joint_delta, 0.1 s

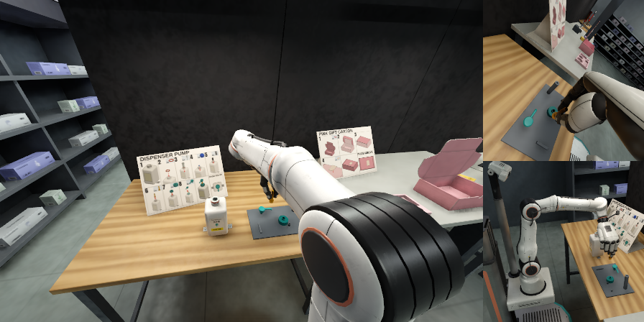R joints -8 2 101 -68 99 72, 548 -71 909, 1 -1 -100, 6 -100 1, 0, tips 21 51 176, 24 77 178, 9 64 89, -15 61 79, -31 59 72. Torso joints 280. Base. Camera 31 143 1374, 87 -13 -48, -14 -99 0

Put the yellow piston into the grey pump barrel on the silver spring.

R443504464482567475501t505521493i502480492m500500500r500501500l501500501 B500500500
